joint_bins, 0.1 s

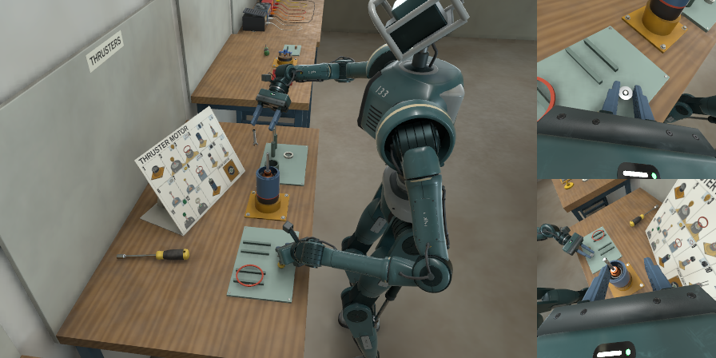R joints 47 56 -48 114 -88 53 -26, 472 -123 294, 30 74 -60, 93 -38 0, 60. L joints -19 36 -10 107 -107 44 -59, 359 194 31, 44 -65 -62, -82 -57 1, 23. Torso joints 478. Base. Camera 290 1103 990, 10 -79 -60, -99 -13 0

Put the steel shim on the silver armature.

128 128 128 128 128 128 128 139 131 131 128 134 127 133 134 49 128 128 128 128
